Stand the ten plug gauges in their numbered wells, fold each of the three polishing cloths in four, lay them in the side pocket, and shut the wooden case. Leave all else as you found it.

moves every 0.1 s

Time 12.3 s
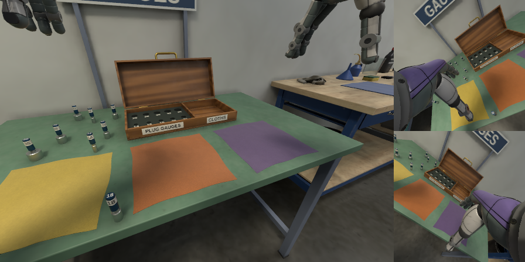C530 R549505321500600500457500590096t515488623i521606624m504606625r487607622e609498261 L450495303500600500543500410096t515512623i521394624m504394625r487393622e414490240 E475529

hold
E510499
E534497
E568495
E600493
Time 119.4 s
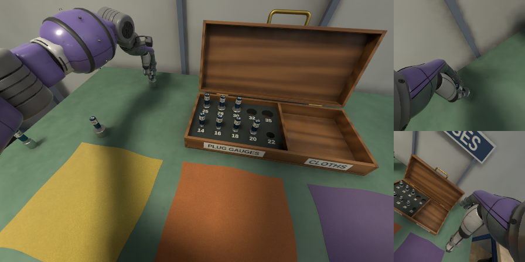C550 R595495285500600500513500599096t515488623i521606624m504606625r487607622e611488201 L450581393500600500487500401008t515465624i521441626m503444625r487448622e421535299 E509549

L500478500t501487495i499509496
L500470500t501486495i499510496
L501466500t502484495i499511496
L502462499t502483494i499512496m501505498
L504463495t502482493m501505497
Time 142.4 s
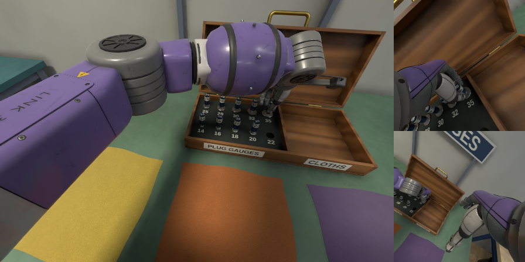C550 R595496285500600500513500599096t515488623i521606624m504606625r487607622e611488201 L553581344501600502475502403020t514471624i521434626m504438625r487441621e473531301 E509549

Lt501514500i500488500m500484500r500485500
Lt501509500i500493500
Li500497500r500491500
hold
hold
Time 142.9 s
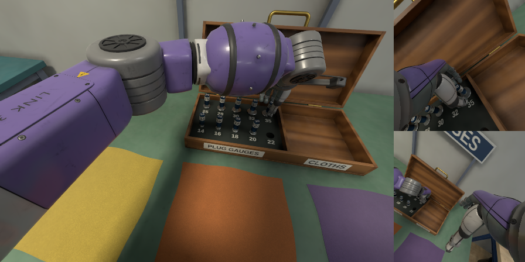C550 R595496285500600500513500599096t515488623i521606624m504606625r487607622e611488201 L553581344501600502475502403043t515482624i521425626m504424625r487425622e473531301 E509549

hold
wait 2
L500495500
L500489500
L500482500
L498476500
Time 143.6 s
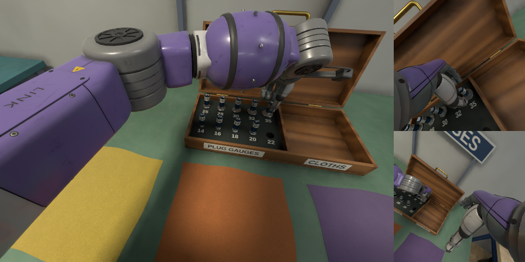C550 R595496285500600500513500599096t515488623i521606624m504606625r487607622e611488201 L553575344501600502475502403043t515482624i521425626m504424625r487424622e473529301 E509549

L488474500
L477477499499499500500
L465485498499498500500e467490508
L457494497500497500500e459495508
L454500497500497500500e456499506
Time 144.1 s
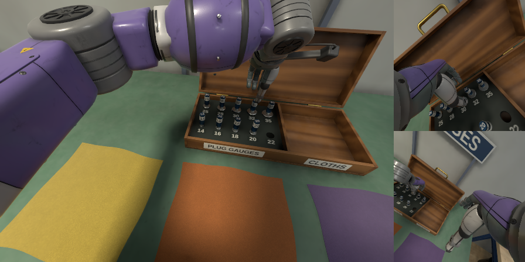C550 R595496285500600500513500599096t515488623i521606624m504606625r487607622e611488201 L537567343501600502478502402043t515482624i521425626m504424625r487424622e459524304 E509549

L453501497499497500500e455500503
L453500496499497500500e455498500
L454500496499497501500
L453501497499497501500
L453501497499497500500
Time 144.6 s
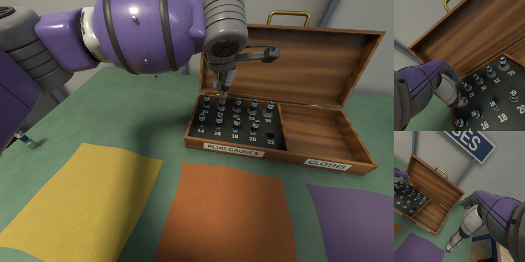C550 R595496285500600500513500599096t515488623i521606624m504606625r487607622e611488201 L512567341501600502483502401043t515482624i521425626m504424625r487424622e435524303 E509549

L455501497499497500500
L454500497499496501500e460499488
L455500497499497501500e462498486
L454500497500497500500e459499482
L454500496500497500500
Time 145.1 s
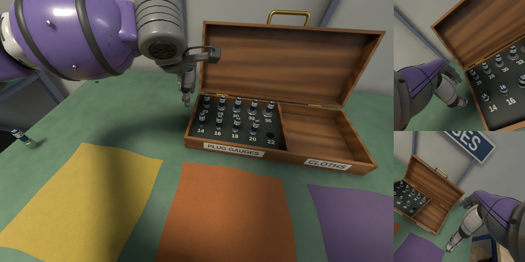C550 R595496285500600500513500599096t515488623i521606624m504606625r487607622e611488201 L490567339501600501489501401043t515482624i521425626m504424625r487424622e413525296 E509549

L454500496499497501500
L454501497499497501500
L454500497499497500500
L453500496500496500500
L455500494500497500500
